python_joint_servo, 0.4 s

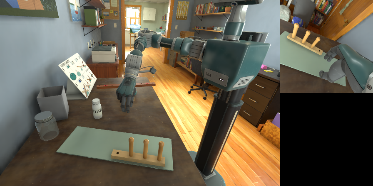R joints 102 52 -112 112 83 -36 13, 525 -75 953, 3 4 -100, 64 77 5, 39, tips 15 20 124, 21 74 125, 4 73 125, -10 43 56, -22 41 51. Torso joints 685. Base. Camera 712 452 1318, -37 -81 -46, -91 40 3
arm.servo_j([1.772, 0.913, -1.955, 1.956, 1.449, -0.629, 0.226])
arm.gripper.move(0.039)
arm.move_thumb(0.015, 0.020, 0.124)
arm.move_index(0.021, 0.074, 0.125)
arm.move_middle(0.004, 0.073, 0.125)
arm.move_ring(-0.010, 0.043, 0.056)
arm.move_little(-0.022, 0.041, 0.051)
torso.move(0.685)
base.move(0.000, 0.000, 0.000)

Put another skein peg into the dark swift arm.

arm.servo_j([1.715, 0.628, -1.917, 1.773, 1.482, -0.595, 0.219])
arm.move_thumb(0.015, 0.019, 0.124)
arm.move_ring(-0.010, 0.043, 0.055)
arm.move_little(-0.021, 0.041, 0.051)
